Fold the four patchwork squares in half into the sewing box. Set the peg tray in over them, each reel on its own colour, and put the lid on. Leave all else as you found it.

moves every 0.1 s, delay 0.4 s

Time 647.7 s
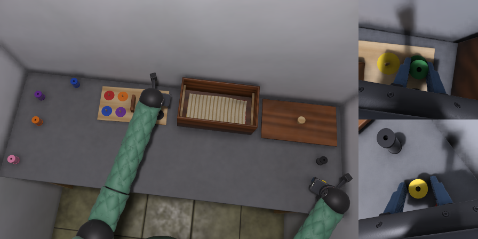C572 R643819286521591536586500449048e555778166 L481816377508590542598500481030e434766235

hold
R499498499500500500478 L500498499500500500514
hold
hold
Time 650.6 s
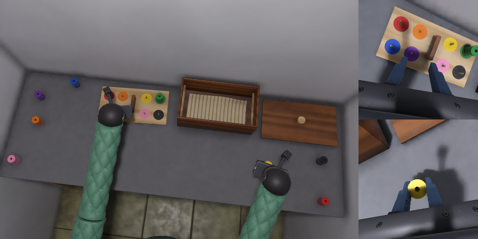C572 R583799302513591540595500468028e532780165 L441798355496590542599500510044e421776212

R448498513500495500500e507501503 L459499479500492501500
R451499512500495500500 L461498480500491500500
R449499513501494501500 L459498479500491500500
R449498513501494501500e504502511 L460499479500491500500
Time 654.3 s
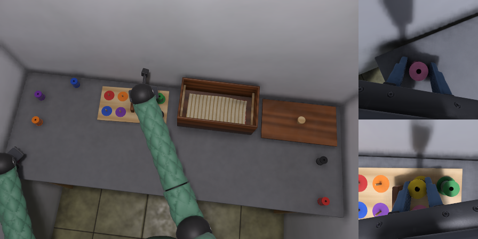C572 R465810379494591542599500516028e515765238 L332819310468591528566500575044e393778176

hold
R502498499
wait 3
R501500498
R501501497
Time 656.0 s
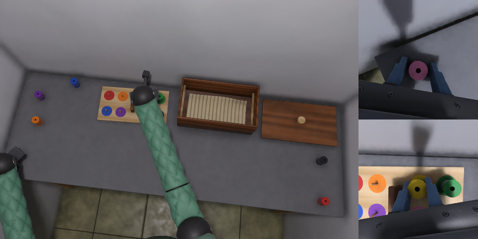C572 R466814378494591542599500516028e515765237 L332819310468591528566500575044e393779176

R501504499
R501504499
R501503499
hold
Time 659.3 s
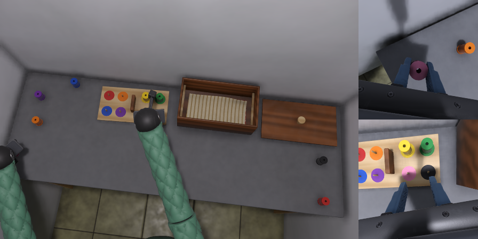C572 R474797349497591542600500507044e519776211 L342799313470591530571500570029e394779179

R542499466500507500500 L535499513501508500500
R545499469500507499500 L534499512501507500500
R548499472500506499500 L535499512500507500500e504500510
R549499475500506500500 L535498512500507500500
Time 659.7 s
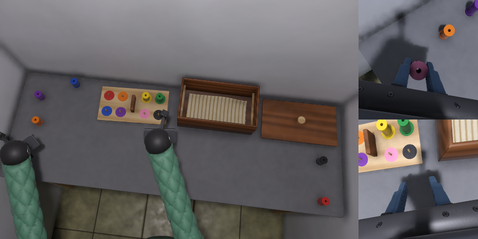C572 R486797332500591542600500500044e525779193 L357799319473591533578500563029e397779181

R550500478500506500500 L534498513500507500500
R551500478500506500500e524499479 L536498513500508499500
R551499478500506500500 L536499513500508499500
R551499478500506500500 L535499512500507500500
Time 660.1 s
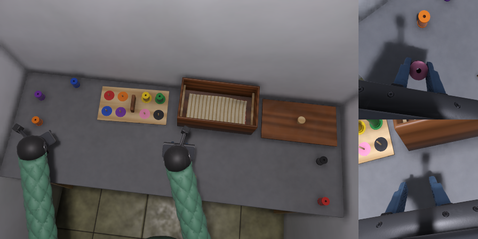C572 R505797319504591542600500490044e533780178 L372799325477591536584500554029e400779184

R551499477500506500500 L534498512500507500500
R550499478500506500500 L534498512500507500500
R550499478500506499500 L534498512500507500500
R549500478500506499500 L534499512501508500500
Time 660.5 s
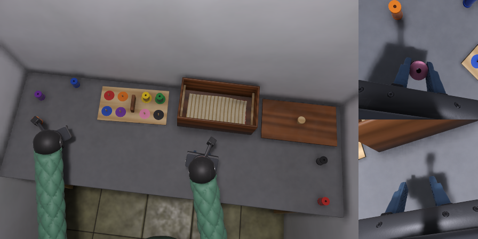C572 R526797310507591542598500482044e543780167 L386799331482591538590500544029e403780188

R549499478500506500500 L534499512501508499500
R551499477500506500500 L535499512500507499500
R549499478500506500500 L534498512500507500500
R549499478500506499500 L534499512500507500500
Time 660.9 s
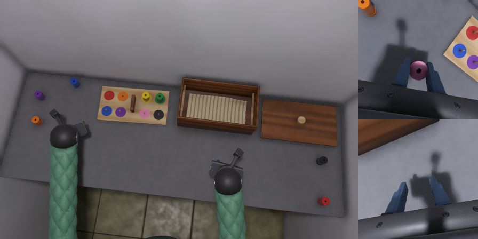C572 R548797300511591541596500473044e551778156 L401799337485591539594500535029e407779193

R550499477500506499500 L534498512500507500500
R549498478500506500500 L533498512500507500500
R550498477500506500500 L534499512500508500500
R550499477500506499500 L533498512500508499500
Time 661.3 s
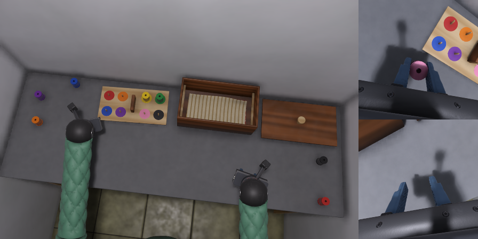C572 R569797292514591540594501465044e559775147 L415799342490591541597500524029e411779198

R548499478500506499500 L533499511500507499500
R549498478500506500500 L534498512501507499500
R549498477500506500500 L534499512501507500500
R549499477500506499500 L533499512500507500500
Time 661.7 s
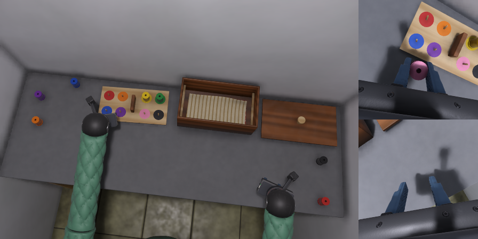C572 R591797283517591538590501457044e566771139 L430799348494591542599501514029e415778204

R548499478500506499500 L532498512500507500500
R546499480500506500500 L530498511500507500500
R542504483500506500500 L527500509500507499500
R536511489500505499500 L523501508500506499500
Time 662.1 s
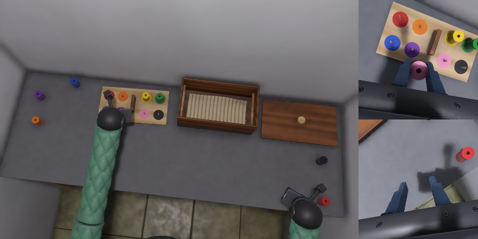C572 R612798274521591536586501450044e572767132 L445799354498591542600500503029e420776210

R528518496 L518506506500504500500
R519522502 L515510505501503500500
R514525506 L509514502
R509526508 L503515500
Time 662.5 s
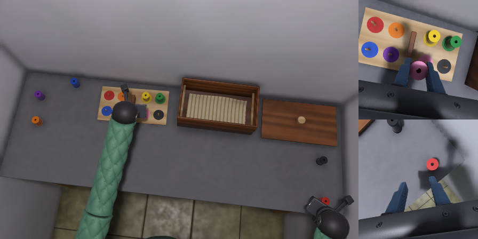C572 R632799266524591535582501442044e577764129 L458799359503591542600500493029e424774216

R506524508 L500513499
R505521507 L499510499
R504514505 L498507499
R502508503 L499504499
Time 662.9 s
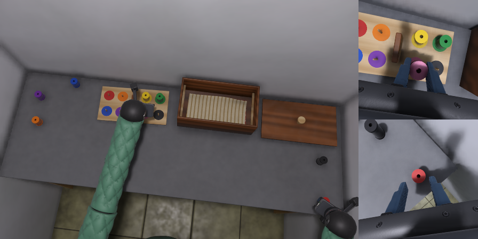C572 R642809266525591534580500440044e579764131 L465804361505591542599500488029e426773219

R500503501
hold
hold
hold
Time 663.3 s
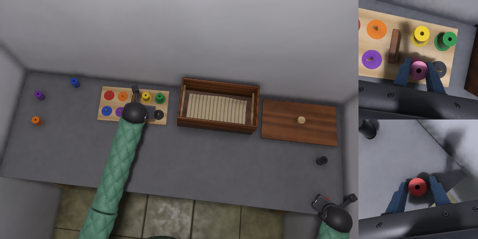C572 R644818270525591534580500440044e579766135 L465809361505591542599500488029e426774218

hold
L498499499
R498498500 L497499499
hold
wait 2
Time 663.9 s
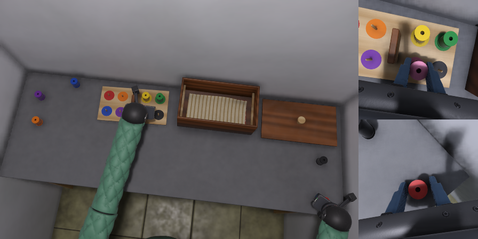C572 R644819270525591534580500440044e579766136 L465810361505590542599500488029e426774218

hold
L500500499
L500502499
L499503499
L499504499
L499504499
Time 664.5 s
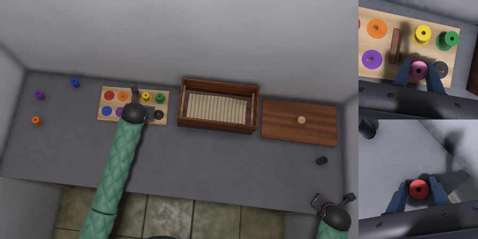C572 R644819270525591534580500440044e579766136 L465810361505590542599500488029e426774218

L499504499
L499503499
L499503499
L499503499
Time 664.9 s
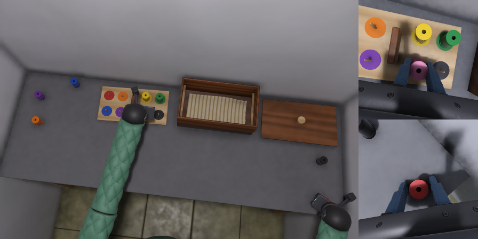C572 R644819270525591534580500440044e579766136 L465812361505590542599500488029e426774217

L499504499
L500504499
L500503499
L499503499
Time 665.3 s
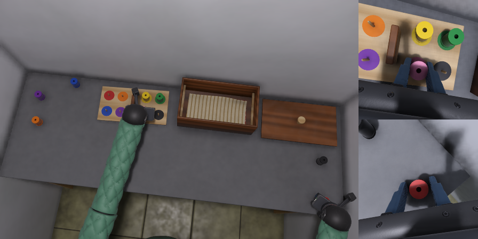C572 R644819270525591534580500440044e579766136 L465814361505591542599500488029e426774217

L499503499
L499502499
hold
hold
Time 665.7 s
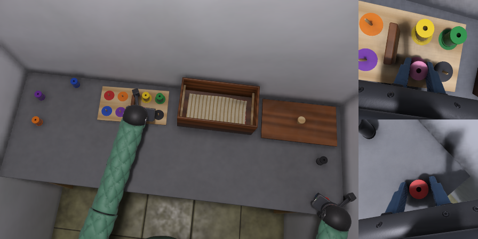C572 R644819270525591534580500440044e579766136 L465816361505590542599500488029e426774217

R499498499500500500482 L499499499500500500515
hold
hold
hold
R499497499
